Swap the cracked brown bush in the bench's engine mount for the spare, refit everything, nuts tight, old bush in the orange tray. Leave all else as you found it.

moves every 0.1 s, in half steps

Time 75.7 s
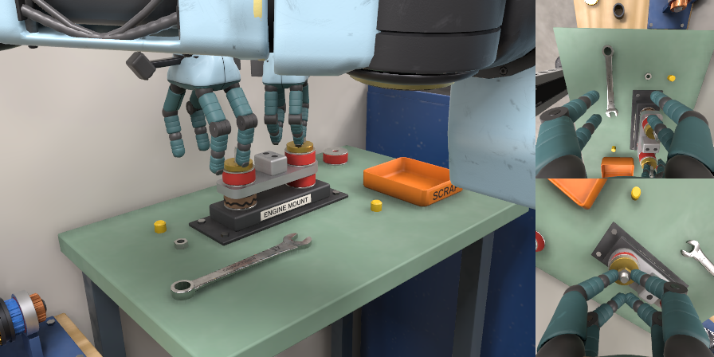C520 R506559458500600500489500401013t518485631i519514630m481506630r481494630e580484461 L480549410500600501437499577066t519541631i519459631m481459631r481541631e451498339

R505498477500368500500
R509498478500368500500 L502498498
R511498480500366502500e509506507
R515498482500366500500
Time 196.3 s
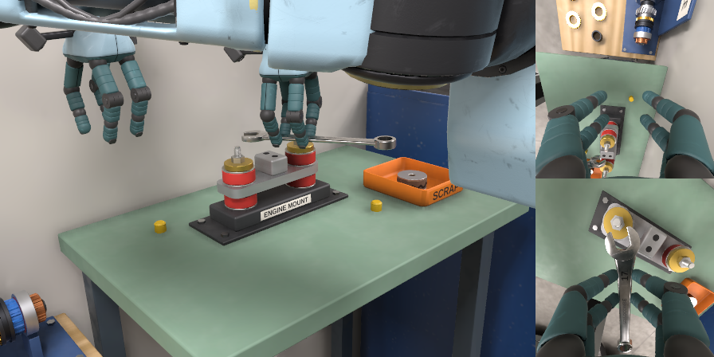C520 R507551433502600499538500592014t519485631i519516631m481514631r481486631e576490461 L449542417500600500430500571045t519531631i519469631m481470631r481530631e452494341

hold
R502516500
R502534500
R502542498
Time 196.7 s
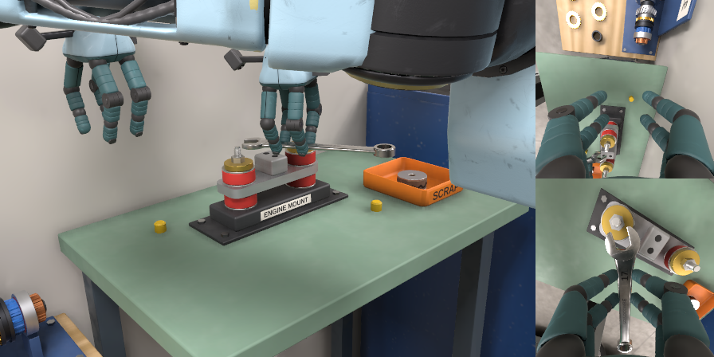C520 R507555433502600500538499592014t519485631i519516631m481514631r481486631e576492461 L449542417500600500430500571045t519531631i519469631m481470631r481530631e452494341

R502538498
R498522498
R494510501
R490502501
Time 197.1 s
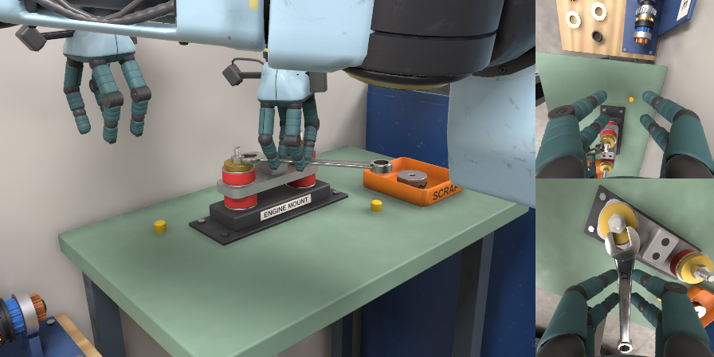C520 R505559433502600500538499592014t519485631i519516631m481514631r481486631e575494461 L449542417500600500430500571045t519531631i519469631m481470631r481530631e452494341

R486498502
R484498502
R486498502
R488498502
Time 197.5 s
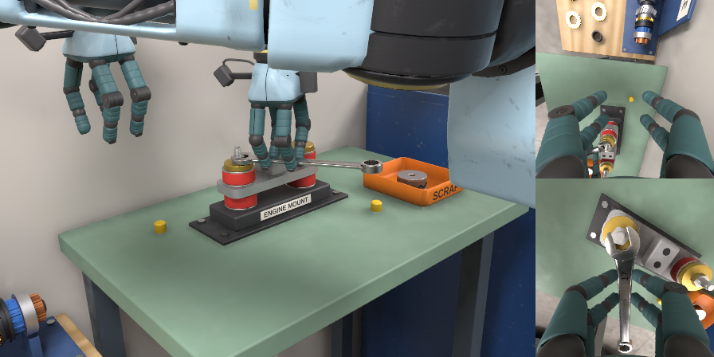C520 R502560433503600499538499592014t519485631i519515631m481514631r481486631e573495459 L449542417500600500430500571045t519531631i519469631m481470631r481530631e452494341

R490498501
hold
hold
hold
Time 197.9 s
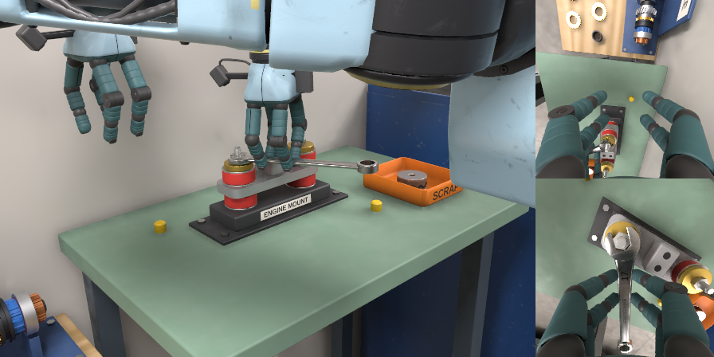C520 R501559433503600500538499592014t519485631i519515631m481514631r481486631e572495459 L449541417500600500430500571045t519531631i519469631m481470631r481530631e452494341

R499498494498512500500t500520490i499469482m499470482r499530482
R494498487498526500500t500522489i499467480m499468480r499532480
R491498479500542500500m499468480r499532480
R486496476500552502500m499468480
